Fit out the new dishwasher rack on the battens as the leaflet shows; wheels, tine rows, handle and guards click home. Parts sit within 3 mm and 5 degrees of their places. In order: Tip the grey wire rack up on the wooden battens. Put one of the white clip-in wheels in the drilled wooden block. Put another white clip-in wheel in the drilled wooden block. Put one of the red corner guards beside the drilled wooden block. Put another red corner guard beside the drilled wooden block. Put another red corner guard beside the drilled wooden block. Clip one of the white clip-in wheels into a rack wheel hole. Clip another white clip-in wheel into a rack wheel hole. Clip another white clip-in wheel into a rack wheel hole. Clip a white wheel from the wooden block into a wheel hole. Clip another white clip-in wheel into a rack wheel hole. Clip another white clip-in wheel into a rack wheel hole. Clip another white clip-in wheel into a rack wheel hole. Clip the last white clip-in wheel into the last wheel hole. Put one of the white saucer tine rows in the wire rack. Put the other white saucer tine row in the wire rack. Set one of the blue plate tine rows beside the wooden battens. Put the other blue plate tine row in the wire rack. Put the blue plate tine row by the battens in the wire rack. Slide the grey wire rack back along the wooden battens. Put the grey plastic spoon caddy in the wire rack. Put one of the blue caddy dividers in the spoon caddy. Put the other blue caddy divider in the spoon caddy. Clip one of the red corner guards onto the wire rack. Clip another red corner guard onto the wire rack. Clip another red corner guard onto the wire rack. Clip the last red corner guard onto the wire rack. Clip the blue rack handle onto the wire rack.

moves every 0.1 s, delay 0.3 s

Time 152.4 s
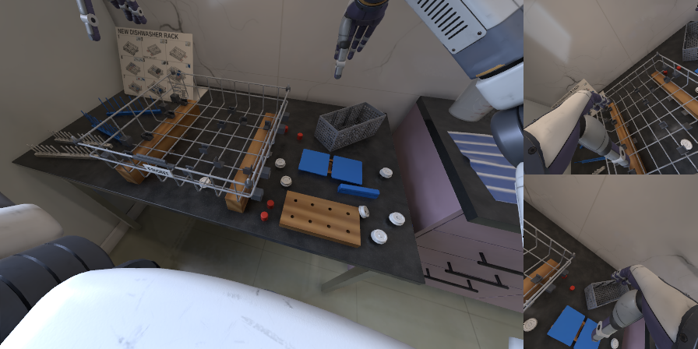C551 R548545374500600500528500596096t515488623i521606624m504606625r487607622l472604602e593534296 L431524362500600500472500404096t515512623i521394624m504394625r487393622l472396602e378528295

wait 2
Li501500500r500511501l500502501
Li502500500m501500500r500542494l502524507
Li502500500m502500500r502563467l506554496
Lr503551448l507561468
Lr502523457l505538455
Ll501510465
Ll500499484
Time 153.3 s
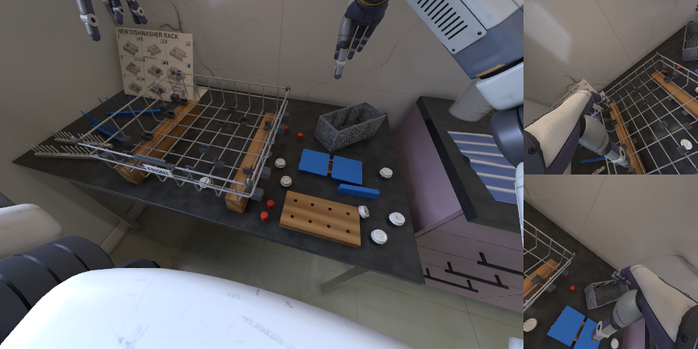C551 R548545374500600500528500596096t515488623i521606624m504606625r487607622l472604602e593534296 L431524362500600500472500404096t515512623i523395624m505394625r488437613l474423609e378528295

Lr500500498
Rm500498500 Lr500499496l501500497
Ri498500500m500481499r500489501l500498501
Ri496500500m500456485r500458494l502476507 Lr500500498
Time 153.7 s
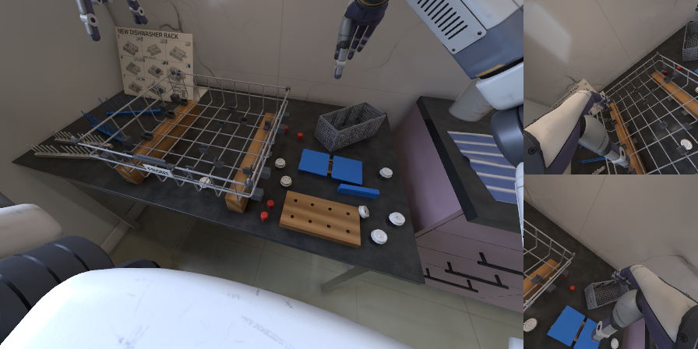C551 R548545374500600500528500596096t515488623i521606624m504606625r487607622l472604602e593534296 L431524362500600500472500404096t515512623i523394624m506394625r490460571l478461563e378528295

Ri495500500m502445462r502437467l506446496 Lr500500499
Rm502459456r503450447l507439468
Ri498500500m502483469r502477457l505462455
Rl501489465
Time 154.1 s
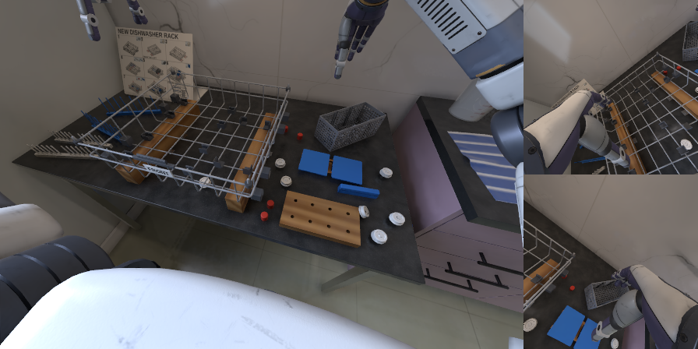C551 R548545374500600500528500596091t515488623i519605624m504584623r487590622l472598605e593534296 L431524362500600500472500404096t515512623i523394624m506394625r490460567l479461560e378528295

Rm500499494l500500486
Rt500501500i500499500m500500496r500501495l500501494 Lt500499500i501501500m500501500
R503503497500499500500t500512501i500489501m500500497 L505502500500502500500t500488501i501515501m500512500
R508508493500498500500t500514501i500488501 L512505500500504500500i500515501
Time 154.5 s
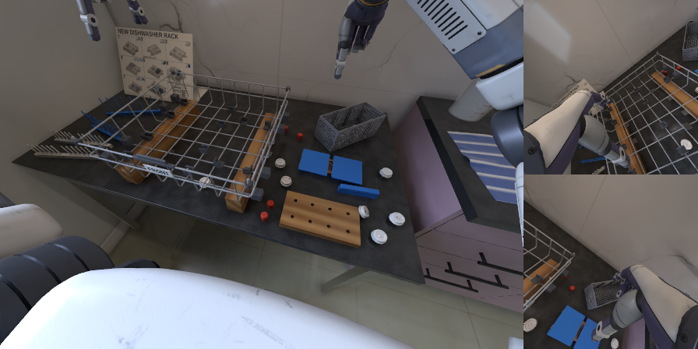C551 R548545374500600500528500596072t515488623i516605624m506544579r490540571l479538566e593534296 L431524362500600500472500404096t515512623i523394624m506394625r490460567l479461560e378528295

R516516486500495500500t500515501i500485501 L524509499500508500500t500486501i500513500m500512500
R524523479500493500500t500513500i500486500 L537514498500512500500t500489500i500512500m500512500
R531529474500491500500t500503500i500497500 L546518498500514500500t500488500i500512500m500512500
R533532471500490500500t501518499i501483499m500500498r500500498l501500498 L549520499500516500500t500487500i500512500m500512500
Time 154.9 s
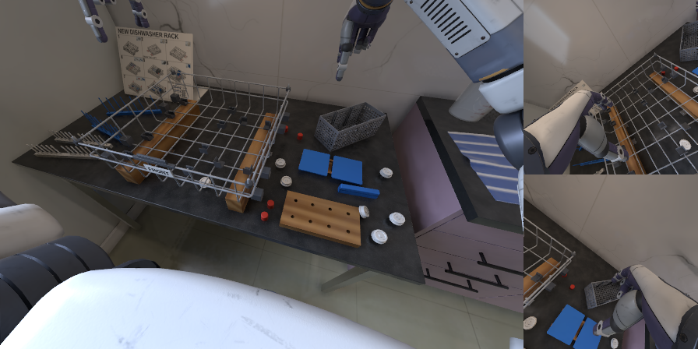C551 R549547372500600500526500596057t515498624i516595625m506544575r490540566l478539560e595535295 L433525362500600500470500405082t515503624i524407625m506403625r490460567l479461560e378528295

R532532471499490501500t500505500i500496500m500500499r500499500l501500499 L550520498500517500500t500488500i500506500m500512500e512495514
R530530473499491501500i499497500r500500501 L550520498500517500500t500490500i500505500m500510500e514493515
R524524478499493500500t499497500m500500501r500500501 L550520498500516499500t500498500i500504500m500505500e517494517
R518517484500495500500 L550521498500516499500t500497500m501503500
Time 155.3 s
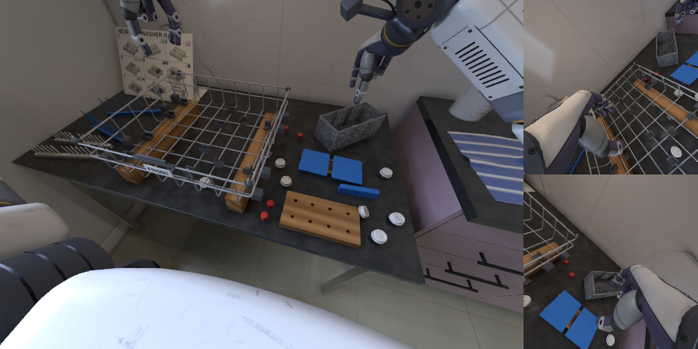C551 R559557364500600501516499599042t515507624i516585625m506544575r490540566l478539560e612546285 L448531361500600500454500411058t515491624i524420625m506416625r490460567l479461560e382528300

R509510492500497500500 L549520499500517500500t500496499i500503499m500503499r500500499
R503504497 L549520499500517500500t501483496i499508498m500509497r500500497l500500498
L549521499500516499500t500495499i500503500m500503499r500500499l500500499e526498522
L549521499500516499500t500504501i500498501m500497501l500500501e528498521
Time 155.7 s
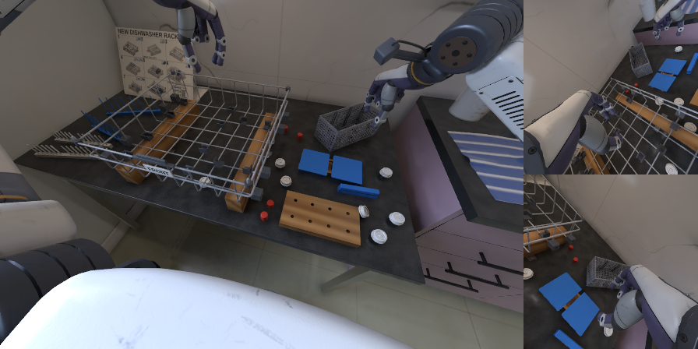C551 R572569352500600500503500600033t515513624i515580625m506544574r490540566l479539559e623554273 L473540360500600500431500428039t515481625i524427625m506427625r490460567l479461560e389525308

L550520498500517500500r500500501l500500501
L550520498500516500500
L551520499500516499500
L550520499500517499500e540506521
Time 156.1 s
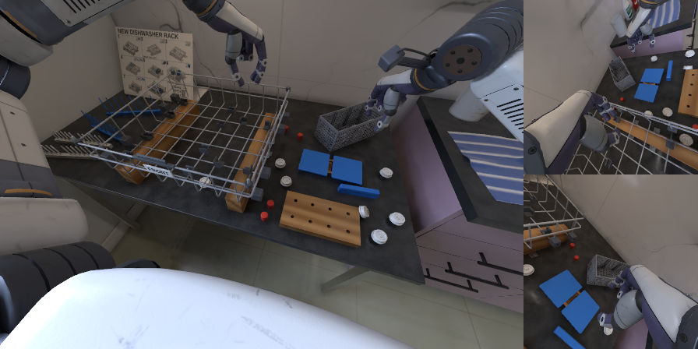C551 R572570351500600500502500600033t515513624i515580625m506544574r490540566l479539559e625555272 L492548360500600500417500444024t516471623i523432625m506432624r490460565l479461559e401524318

L549520498500517499500e540506518
L550521498501516500500
L548520498501516500500
L546518499500515499500
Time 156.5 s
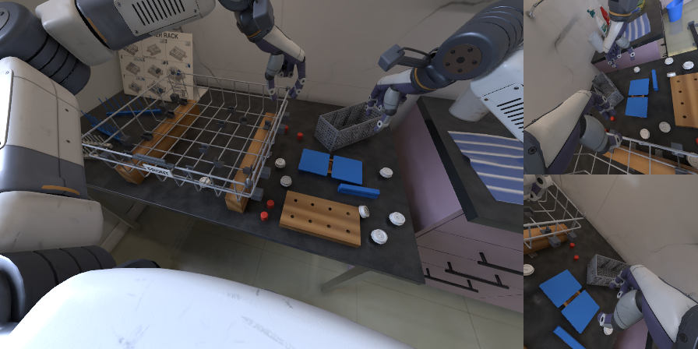C551 R572570352500600500502500600033t515513624i515580625m506544574r490540566l479539559e624555272 L516558359500600500405499470035t515478624i524428625m506428625r490460566l478461559e417526327

L537515499500512499500
L526511499500509500500
L514506499500505500500
L505502499
